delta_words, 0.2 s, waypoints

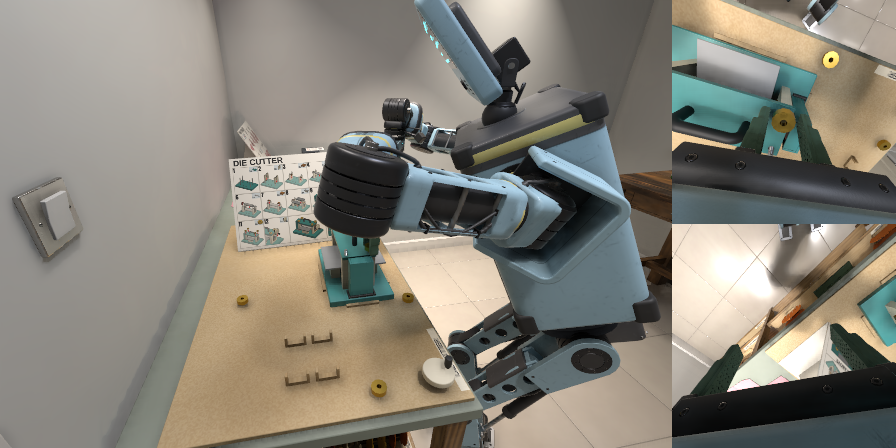R 182 317 1021, 0 100 0, -36 0 -93, 110. L 72 376 657, -1 100 0, 24 0 -97, 35. Base. Camera 1359, -1 43 90, 100 3 0

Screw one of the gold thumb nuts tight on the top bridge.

R right 0 L away 1 ccw 22 close 22 B500500500
